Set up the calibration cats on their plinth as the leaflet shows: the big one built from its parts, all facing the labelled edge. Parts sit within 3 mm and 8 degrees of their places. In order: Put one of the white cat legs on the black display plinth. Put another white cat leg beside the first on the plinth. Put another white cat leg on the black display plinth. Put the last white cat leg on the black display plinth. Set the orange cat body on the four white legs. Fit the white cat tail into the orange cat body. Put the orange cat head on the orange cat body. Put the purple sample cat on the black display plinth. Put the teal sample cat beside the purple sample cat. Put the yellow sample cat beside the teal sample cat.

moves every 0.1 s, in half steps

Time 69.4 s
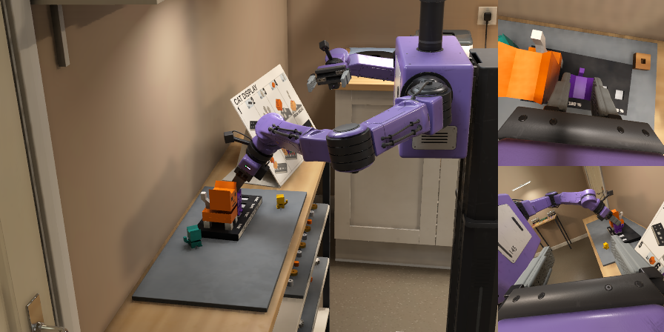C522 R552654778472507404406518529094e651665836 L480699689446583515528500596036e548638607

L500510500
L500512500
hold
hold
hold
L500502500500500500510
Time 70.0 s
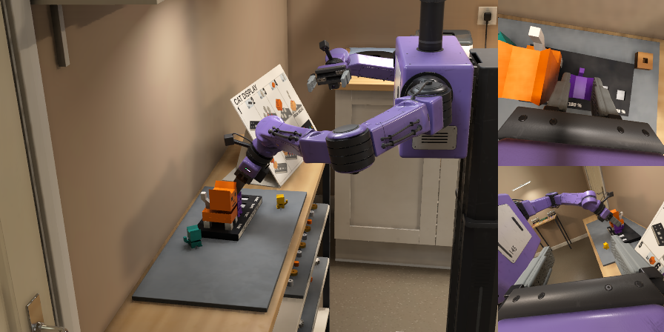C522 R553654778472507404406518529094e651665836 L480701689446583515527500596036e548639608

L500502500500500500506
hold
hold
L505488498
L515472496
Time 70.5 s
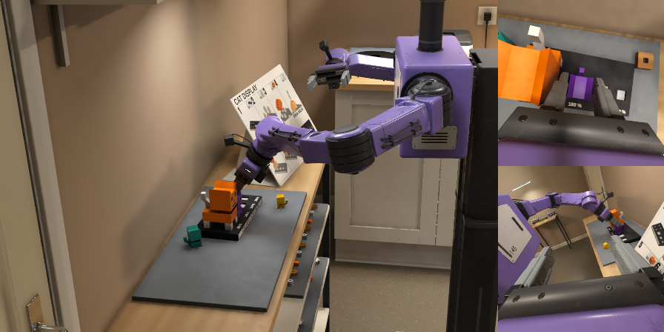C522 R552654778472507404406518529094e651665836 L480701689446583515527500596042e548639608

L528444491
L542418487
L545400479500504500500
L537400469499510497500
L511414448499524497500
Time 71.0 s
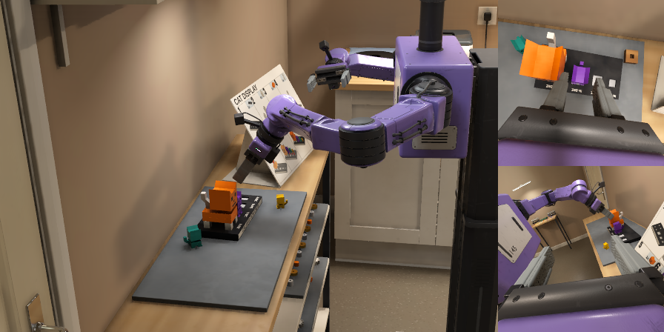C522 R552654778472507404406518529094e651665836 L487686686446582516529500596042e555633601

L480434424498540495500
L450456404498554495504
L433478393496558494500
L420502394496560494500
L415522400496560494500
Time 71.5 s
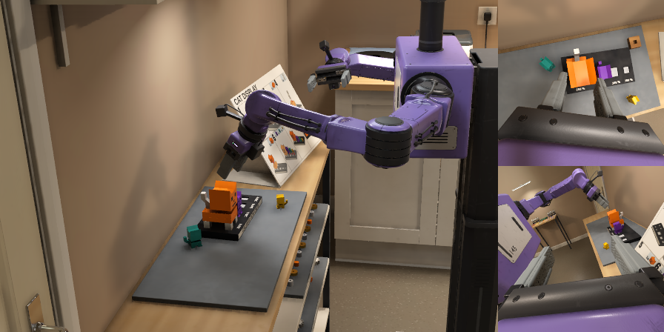C522 R553654778472507404406518529094e651665836 L478675666459585532562500579046e565631594

L412548414495560496500e460516523
L416570429495558497500
L427590452495554497500
L442600477496548498500
L461594499496536500500
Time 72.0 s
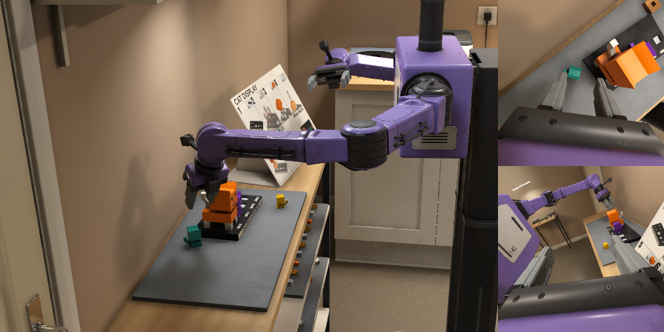C522 R552654778472507404406518529094e651665836 L461690651478587544589499546046e553635603

L476580513497522501500
L487552514497510501500
L496528509
hold
hold
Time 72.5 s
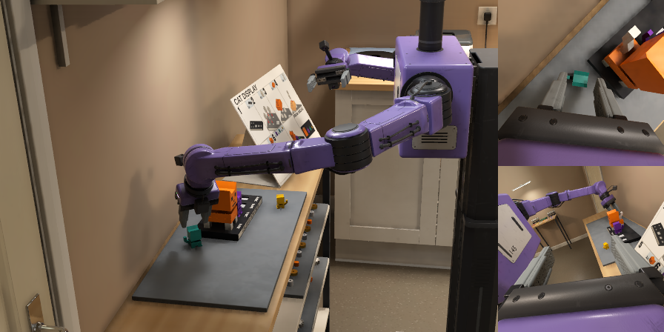C522 R552654778472507404406518529094e651665836 L458701653483588544593500537046e547639608

hold
L498518508
L496534514500498500500
L494546517
L493540514500498500492
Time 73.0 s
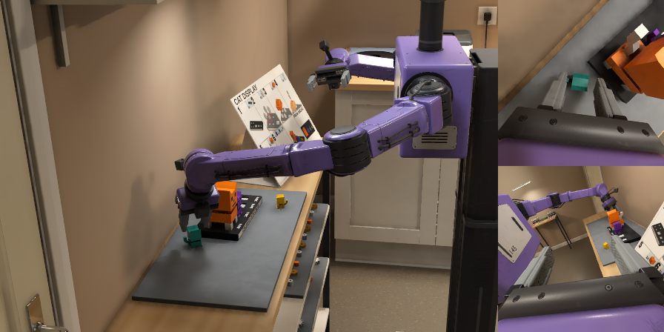C522 R552654778472507404406518529094e651665836 L457706655482588544593500538046e546641610

L495526511
L497512505
L501504503
hold
L500500500500500500479
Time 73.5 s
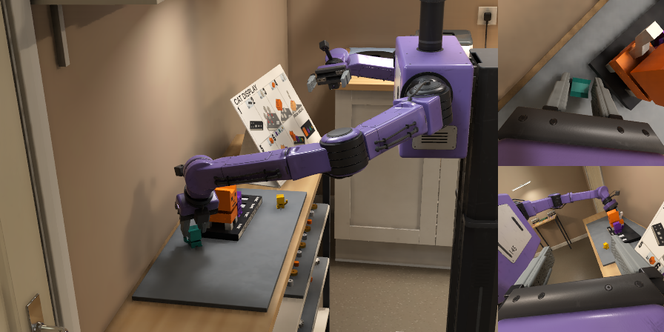C522 R552654778472507404406518529094e651665836 L457709657482588544593500538038e546642611

hold
hold
hold
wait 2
L500478500
L500454500
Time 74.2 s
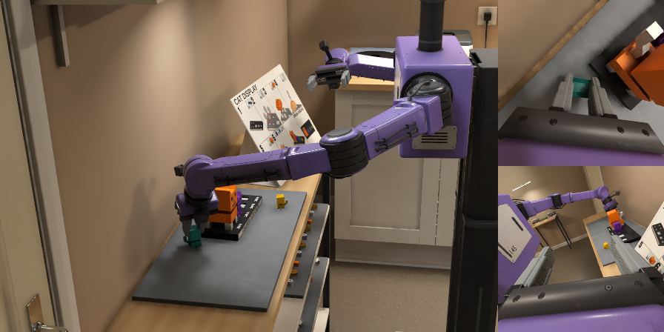C522 R552654778472507404406518529094e651665836 L457709657482588544593500538028e545642611

L502414501500502500500
L506386507500504500500
L512364517500512500500
L520358532500522500500
L533366551500530500500
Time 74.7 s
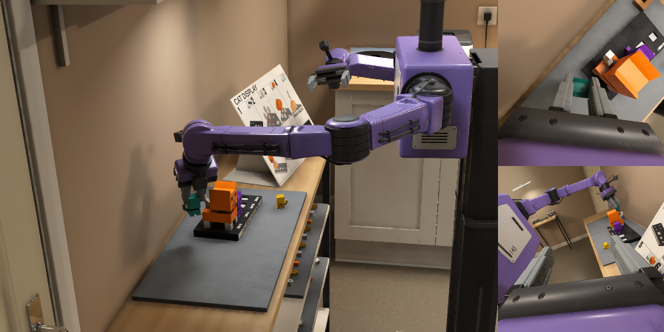C522 R552654778472507404406518529094e651665836 L458685659484588545595500533028e547632609

L545378572500534500500
L561406595501536498500
L571434613501538498500
L577476623501538498500
L578512625500538500500e481510522
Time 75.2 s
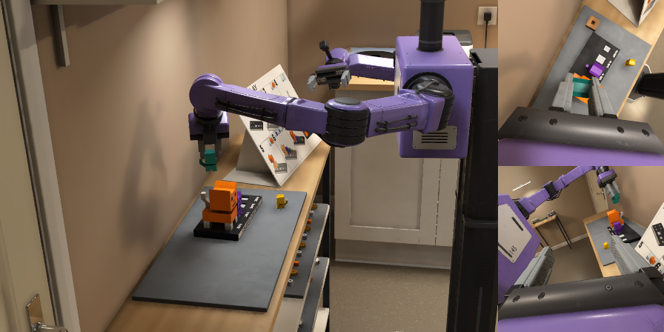C522 R553654778472507404406518529094e651665836 L471666679496588548600500507028e545625611

L574552615500538500500
L565584601500536500500
L554610578501536498500
L541624559501532498500
L527620537501524498500
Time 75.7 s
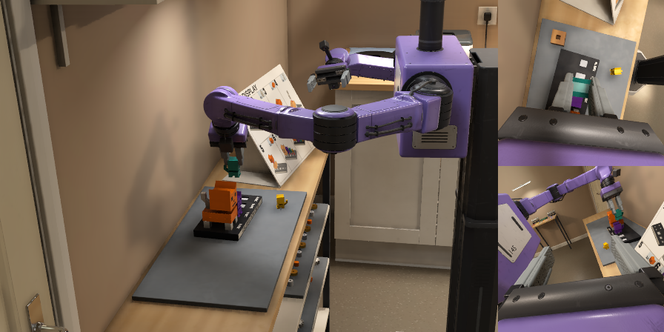C522 R552654778472507404406518529094e651665836 L483681699509588547598500482028e540632618

L515606520502516501500
L506580510
L504558502501504503500
L502538501
L500526500
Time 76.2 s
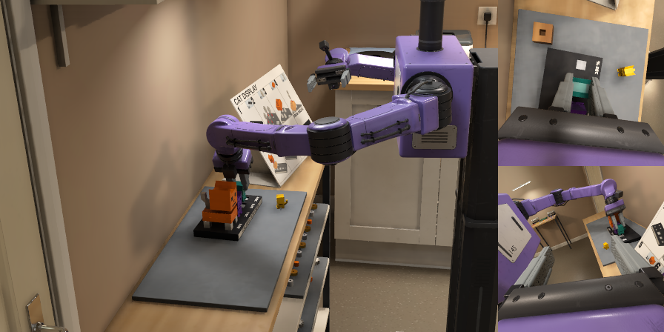C522 R552654778472507404406518529094e651665836 L486700703513588546596500472028e539639620

hold
hold
hold
hold
L500502500
L498504499
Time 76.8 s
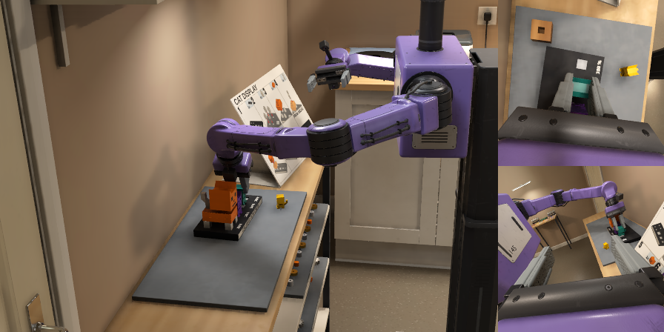C522 R552654778472507404406518529094e651665836 L486703703513588546596500472028e539640621

L498508499
L498508499
L500510500
L500510500
L500510500
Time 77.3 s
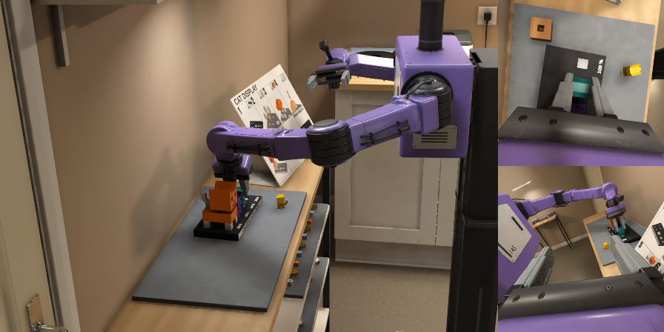C522 R553654778472507404406518529094e651665836 L486705703513588546596501472028e539640621

hold
hold
L500500500
hold
hold
hold
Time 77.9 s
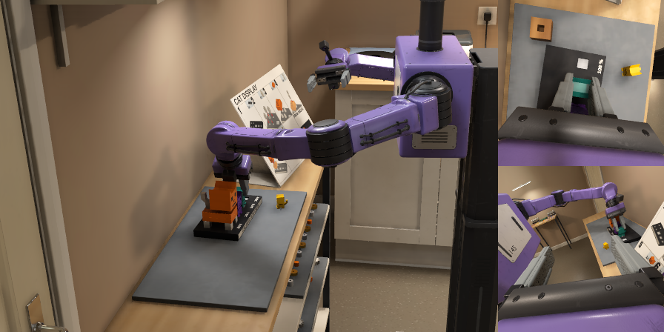C522 R552654778472507404406518529094e651665836 L486704703513588546596500472028e539640621

hold
hold
hold
L500498500
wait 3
L500502500
L501506498
L503510499
L503510499
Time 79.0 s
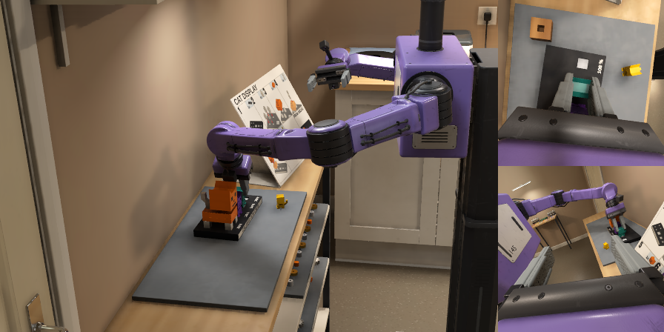C522 R553654778472507404406518529094e651665836 L486705703513588546596501472028e539640621

hold
L500500500
hold
hold
hold
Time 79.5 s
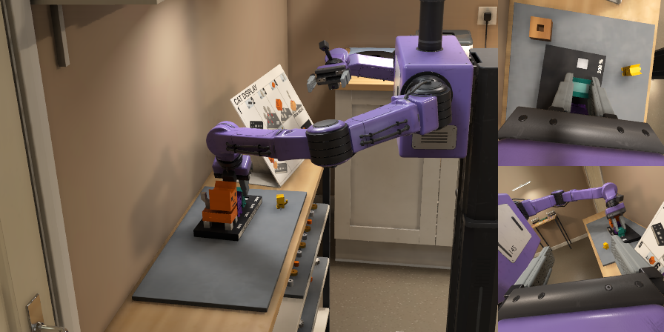C522 R552654778472507404406519529094e651665836 L486705703513588546596500472028e539640621

hold
hold
hold
L500496500
hold
hold
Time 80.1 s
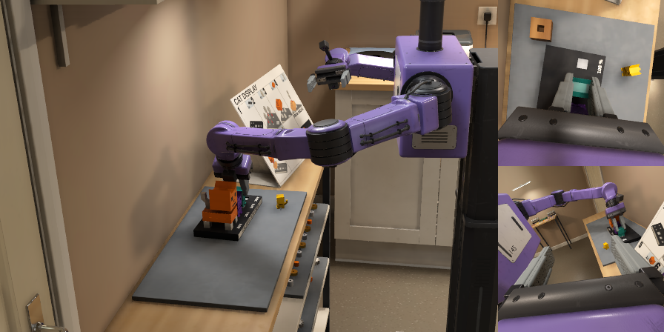C522 R552654778472507404406518529094e651665836 L486704703513588546596500472028e539640621

hold
L503502499
L501506498
L501510498
L500510500
hold
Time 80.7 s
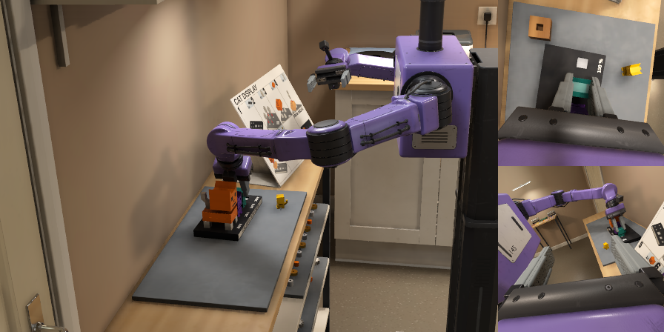C522 R552654778472507404406518529094e651665836 L486705703513588546596500472028e539640621

hold
L500502500
hold
hold
L500502500500500500510
L500502500500500500509
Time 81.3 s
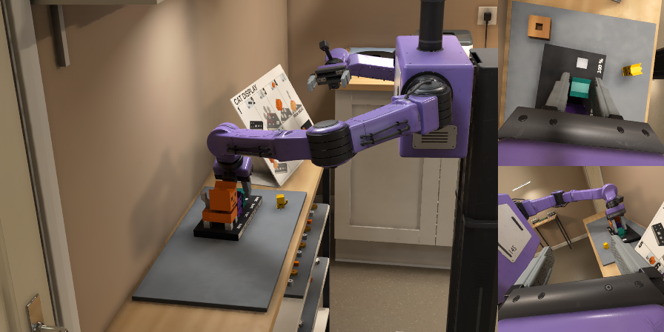C522 R552654778472507404406518529094e651665836 L486706703513588546596500472037e539641621

hold
hold
L499494497
L498476490
L496460485500502500500
L500450482498504499500
